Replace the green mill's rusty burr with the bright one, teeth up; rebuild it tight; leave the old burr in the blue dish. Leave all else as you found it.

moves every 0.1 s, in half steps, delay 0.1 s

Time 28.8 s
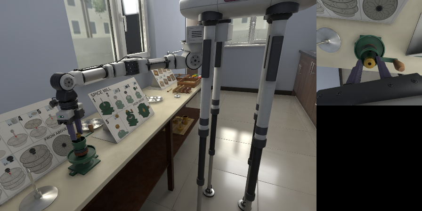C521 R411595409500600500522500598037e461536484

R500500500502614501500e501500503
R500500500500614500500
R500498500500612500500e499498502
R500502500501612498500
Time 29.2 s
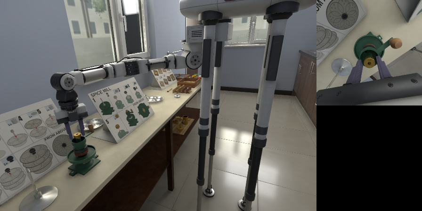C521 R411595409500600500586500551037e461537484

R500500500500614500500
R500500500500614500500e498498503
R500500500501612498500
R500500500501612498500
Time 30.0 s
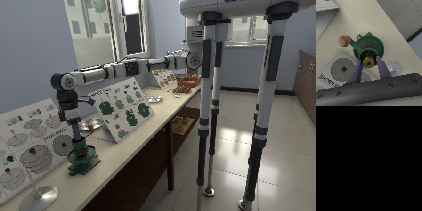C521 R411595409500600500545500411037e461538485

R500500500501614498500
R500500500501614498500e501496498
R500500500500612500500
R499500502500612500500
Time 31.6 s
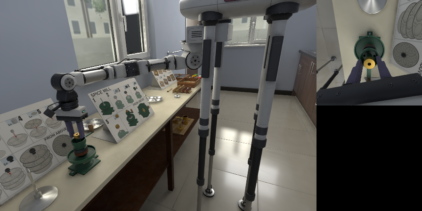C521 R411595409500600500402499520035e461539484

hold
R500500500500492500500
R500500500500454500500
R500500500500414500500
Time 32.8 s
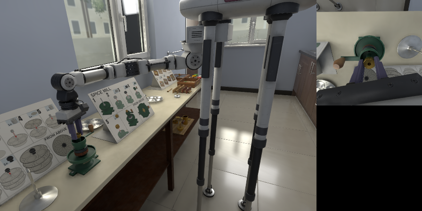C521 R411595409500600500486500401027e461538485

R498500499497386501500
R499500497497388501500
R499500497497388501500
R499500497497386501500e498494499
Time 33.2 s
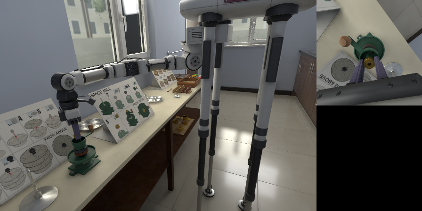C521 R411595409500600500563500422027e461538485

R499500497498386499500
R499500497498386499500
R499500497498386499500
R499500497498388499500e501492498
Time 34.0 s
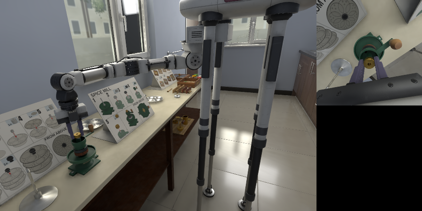C521 R411595409500600501573500568027e461537484

R502500497498388499500
R502500497498388499500
R501500498498386499500e500496500
R501500498498386499500
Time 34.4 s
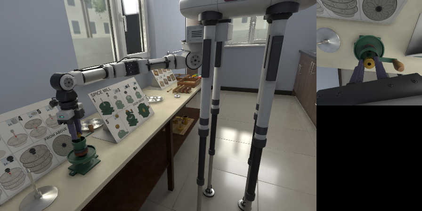C521 R411595409500600501501499600027e461537484

R501500498497386501500
R501500498497394501510e497498505
R501500498498432499500
hold
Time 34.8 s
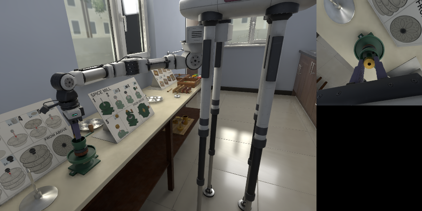C521 R411595409499600501431499573027e461536484

R500500500498496499500
R499500502500508500500
R499498502500546500500
R500498500500586500500
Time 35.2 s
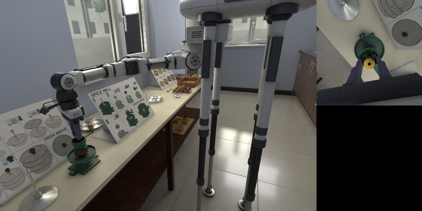C521 R411595409500600501432500573037e461536484

R500500500500608500500e498496499
R500502500501612498500
R500500500501614498500
R500500500500614500500
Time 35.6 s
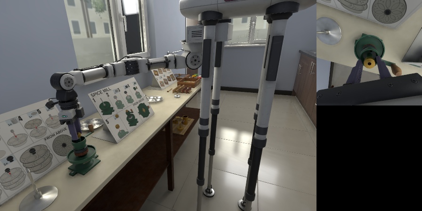C521 R411595409500600500501500600037e461536484

R500500500502612501500e501502503
R500500500503612499500
R501500498501614498500e501498498
R500502500500614500500
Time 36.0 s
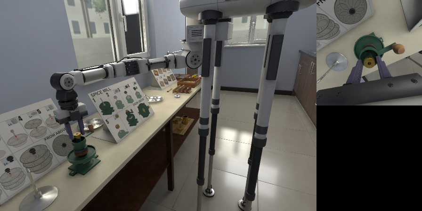C521 R411594409500600500574499567037e461537484

R499500502500612500500
R500498500501612498500e502500501
R500500500501614498500
R500500500502614501500e498494499
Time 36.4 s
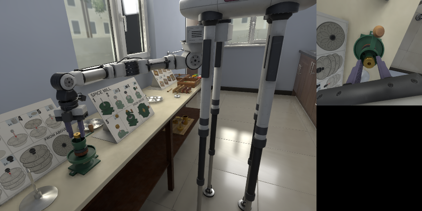C521 R411594409500600500600500492037e461538485

R500500500502612501500
R500498500500612500500
R500500500501614498500
R500502500501614498500e503500499
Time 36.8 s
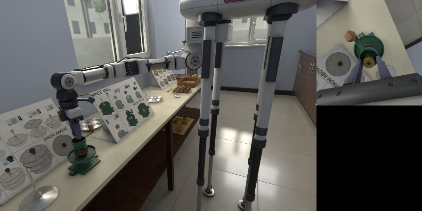C521 R411594409500600500563500422037e461537485

R501500498500612500500
R500500500500612500500
R500502500500614500500e499504502
R500500500500614500500
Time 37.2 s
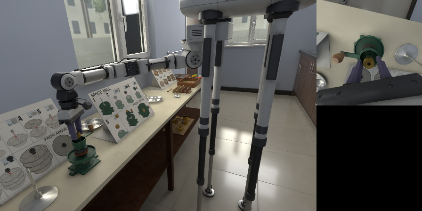C521 R411595409500600500486500401037e461538484

R500498500500612500500
R500498500501612498500e503500499
R500502500501612498500
R500502500500614500500e499500502
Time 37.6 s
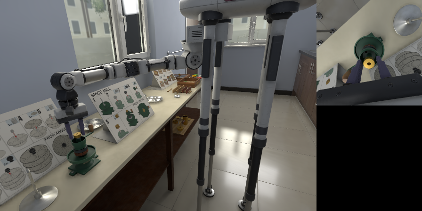C521 R411594409500600500418500443037e461538484

R500502500502614501500
R499498502502606501500
R502500501501566498500
R500500500500526500500
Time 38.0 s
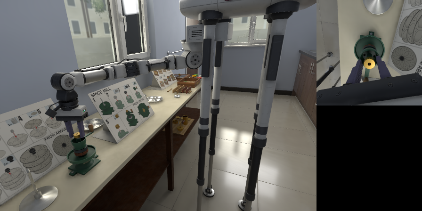C521 R411595409500600500401499515037e461539484

hold
hold
R500500500500500500463
hold
hold
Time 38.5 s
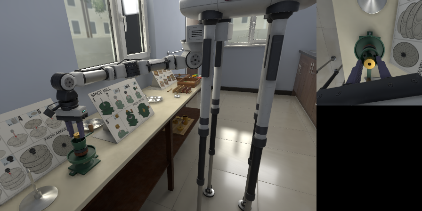C521 R411595409500600500402499520037e461539484

hold
hold
hold
R500500500500492500500e499492502
R500500500498454499500e498490503
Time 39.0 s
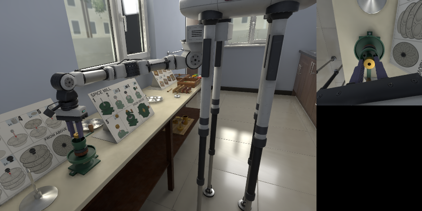C521 R411595409499600500402499521027e461539484

R500500500498414499500
R500500500500394500500
R500500500500390500500
R500500500498388499500e499494502
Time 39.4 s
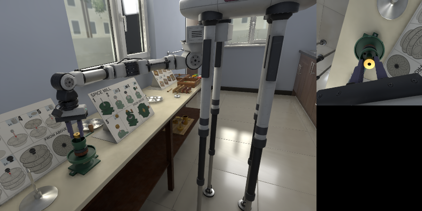C521 R411595409500600500405500470027e461538484

R500500500498388499500
R498500499499388502500
R498498499499388502500
R498498499497388501500e499496502
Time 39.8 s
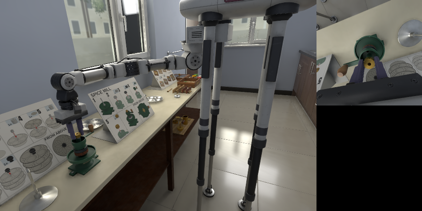C521 R411595409500600500456500410027e461538485

R498498499497388501500
R498498499497388501500
R498498499497388501500e497496501
R499498497497388501500
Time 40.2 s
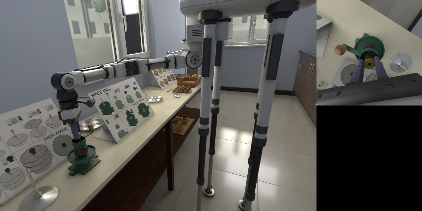C521 R411594409500600500534500406027e461538485

R499498497497390501500
R499498497498390499500e501494498
R499498497498388499500
R499498497498388499500
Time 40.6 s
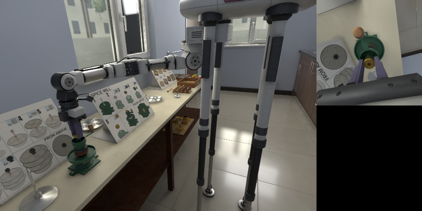C521 R411594409500600501591500459027e461537485

R499498497498388499500
R500498496498388499500e503496499
R500498496498388499500
R502498497498388499500
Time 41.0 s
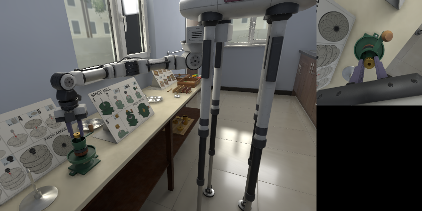C521 R411594409500600501593500538027e461537484

R502498497498388499500e500500500
R502498497498388499500
R502498497498388499500e500496500
R502498497498388499500
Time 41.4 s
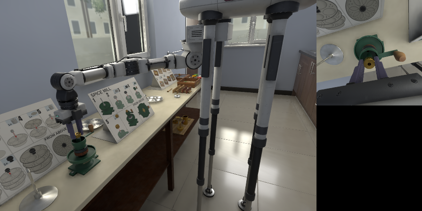C521 R411594409499600501537500593027e461537484

R501498498498388499500
R501498498498388499500e500498500
R503500499498396499500
R503498499500434500500
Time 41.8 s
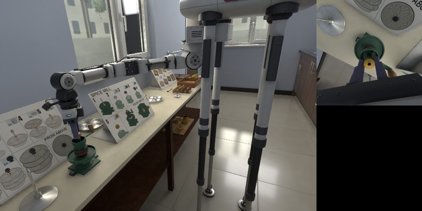C521 R411594409500600500458500591027e461537484

R501496498500474500500
R501494498
hold
hold
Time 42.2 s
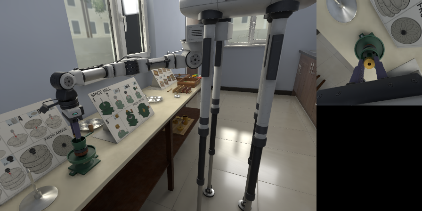C521 R411594409500600500433500574027e461536484

R500498500
R500496500
R500490500
R504482500
R520468502500504500500
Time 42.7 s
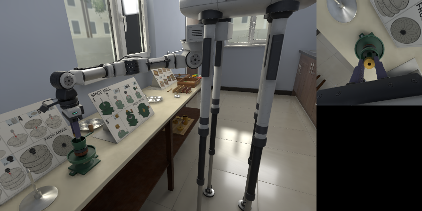C521 R411593409500600500433500575027e461536484

R541462506500510500500
R570484507500514500500
R592518511501518498500e488518556
R601546519501518498500e489528561
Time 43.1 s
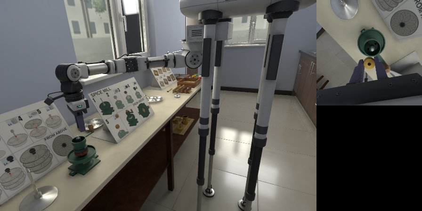C521 R419587409499600500438500578027e459534491

R597558528501518498500
R584564546501518498500
R569562565501520498500
R551564582501520498500e502538590
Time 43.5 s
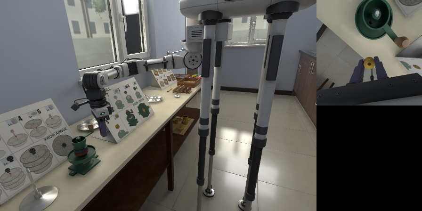C521 R439598415499600500449499586027e457542504

R535562593500518500500e508536596
R522568595501518498500e513536594
R516574589501518498500
R511580567501518498500
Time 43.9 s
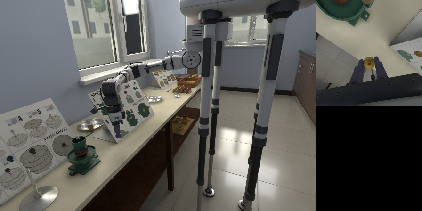C521 R448611433500600500461500592027e459550523

R506578544500514500500
R504560521500508500500
R500536507
R499522502
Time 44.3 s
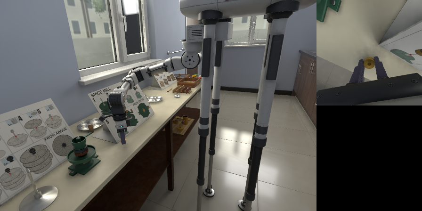C521 R449627444500600500470500595027e463558533

R500518500
R500512500
hold
hold
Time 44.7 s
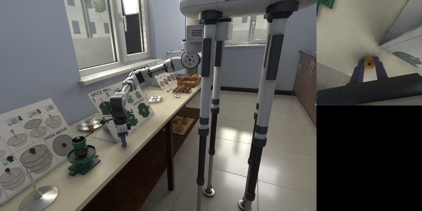C521 R449631444500600500470500596027e463560533

hold
R500502500
R500506500
R500510500
R500500500
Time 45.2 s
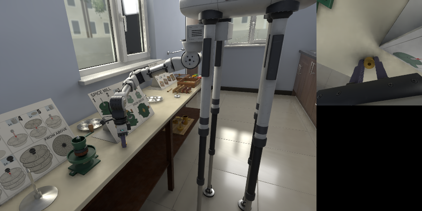C521 R449631444500600500470500596027e463560533

hold
hold
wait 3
R501500498500500500517
hold
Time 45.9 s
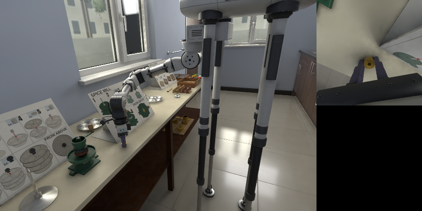C521 R449631444500600500470500596027e463560533

hold
hold
hold
hold
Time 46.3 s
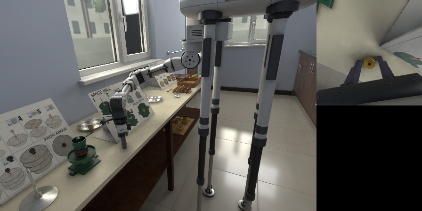C521 R450631444500600500470500596044e463561533

R500494500
R500476500
R500454500499500502532
R497426498497494505500
R491406495495490509500
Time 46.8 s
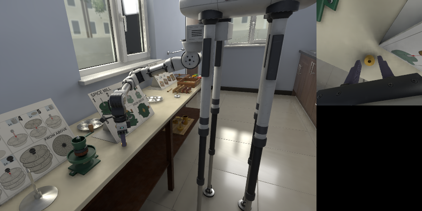C521 R450626444500600500470500596044e463559533

R486398489494488510500e489444507
R481400481494488510500
R473404472494488510500
R463410464494488510500
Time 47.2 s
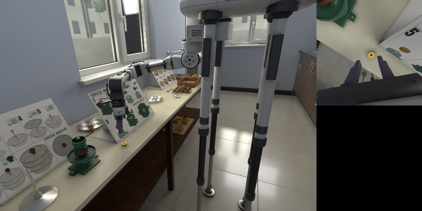C521 R447606442493600495463502593044e461548535

R450420456494488510500
R441432446494488510500
R434448439493488512500e489466452
R428464433493488512500e492474444
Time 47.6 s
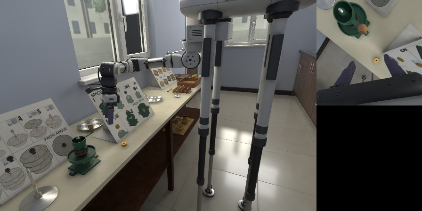C521 R437589432486599490455503589076e458540528

R423476430494488513500e493480435
R424492429494488513500e496490432
R426516432494488513500e499504436
R433534441494490513500
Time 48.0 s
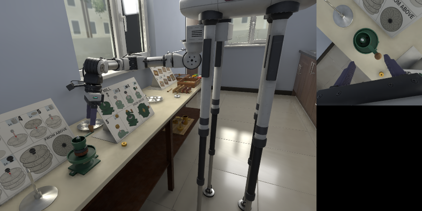C521 R421583418479597485447502585076e457536514

R455564459494490513500
R472572476496492511500
R489574491
R497558498498498503500
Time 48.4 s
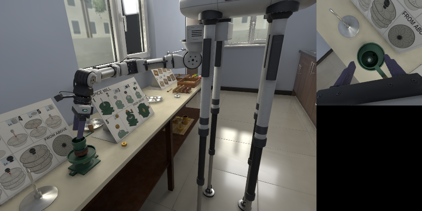C521 R411594409473594480441500581076e457541506

R500534500
hold
hold
R503504502
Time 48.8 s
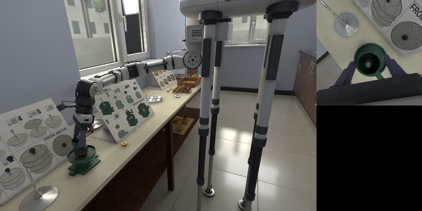C521 R411601409472594479440500580076e457545506

R504506500500500500460
R503506499500500500460
R501502498500500500460
hold
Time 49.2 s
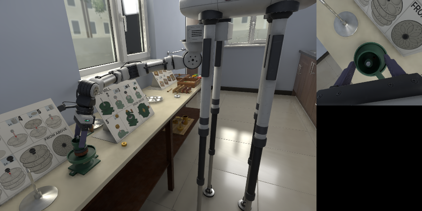C521 R411602409472593479440500580076e458546507

R500500500500500500460
R500500500500500500490
R500496500500500500490
R500474500500500500490
R500448500e496466502
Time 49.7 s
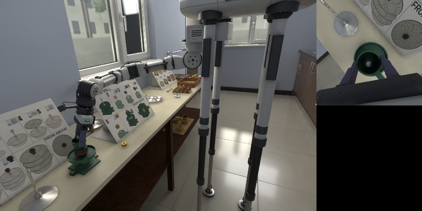C521 R411602409472594479440500580057e458546507

R501432503
R501430498
R504438481501502498500
R506450459501506498500
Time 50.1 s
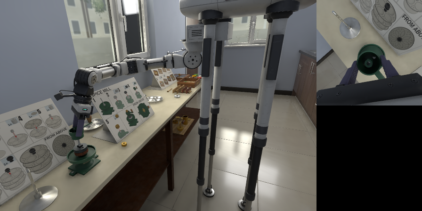C521 R411589408472594479440500580057e457539507

R511482432500508500500
R512514409499510502500
R515542402500510500500
R516556404500510500500
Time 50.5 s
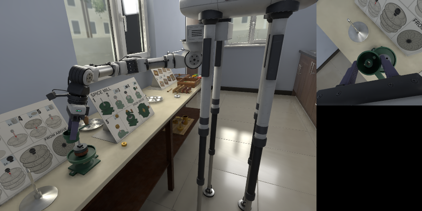C521 R413587393471594481445500584057e459537493

R514570415500510500500
R513584428499510502500e539528412
R509598447501510503500
R504604463499510502500
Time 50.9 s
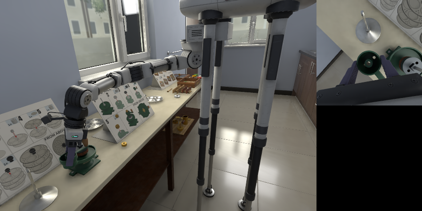C521 R416603376470594483451500587057e466542472

R503600479500510500500
R501588491500508500500
R499562497
R500536500499502502500
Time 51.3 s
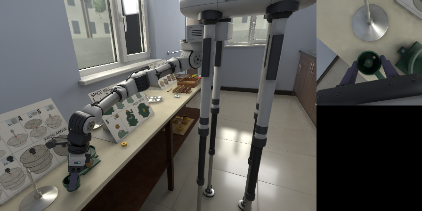C521 R416622372469594485457500590057e475551461

R500520500
R500518500
R500512500
hold
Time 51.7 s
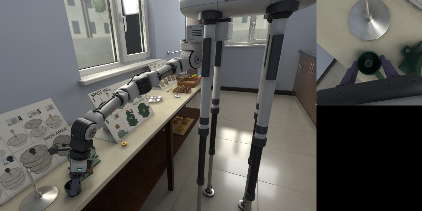C521 R416626372468593485457500590057e477554459

hold
R500500500
hold
hold
hold
R500500500500500500517
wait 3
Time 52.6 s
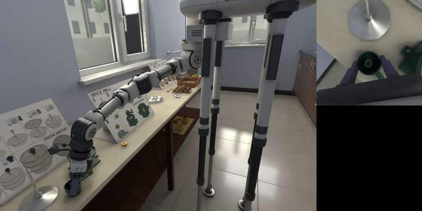C521 R416626372468594485457500590059e477554459

hold
hold
R500494500
R500480500
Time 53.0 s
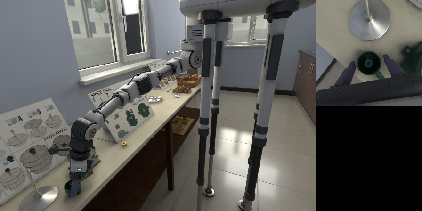C521 R416626372468594485457500590074e477554459

R501454503500498500500
R500422507500494500500
R498402515500492500500
R495396527499492502500
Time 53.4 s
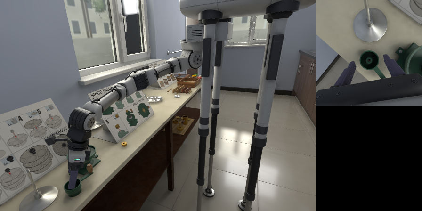C521 R416615373468593484455500589074e473551463

R493402543499490502500e455452571
R490416564500490500500e455460583
R487432581500490500500e458472596
R485452594499490502500e463488608
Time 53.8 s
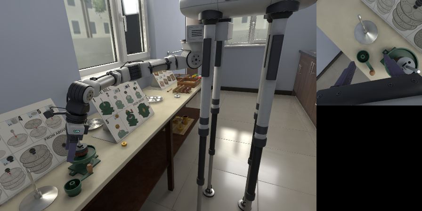C521 R415595383468593481449500586074e464542477

R484476600499490502500e470494612
R483508597500492500500e481510605
R488538582500492500500
R491564553500492500500
